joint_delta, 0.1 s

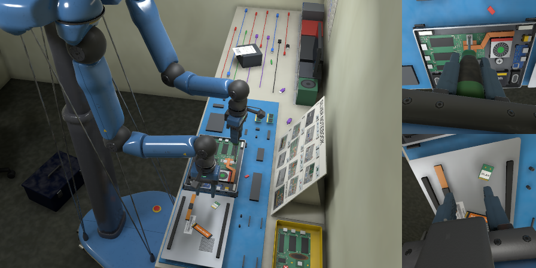R joints 5 1 104 0 -105 -95, 436 -249 109, 0 0 -100, 100 -1 0, 44. L joints -27 22 87 0 -108 -167, 509 -4 167, 0 1 -100, -24 -97 -1, 30. Torso joints 835. Base. Camera 624 -1193 1259, -16 73 -67, 98 20 -1

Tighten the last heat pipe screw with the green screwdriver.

R500499502500500500500 L500502504503492671490 B500500500
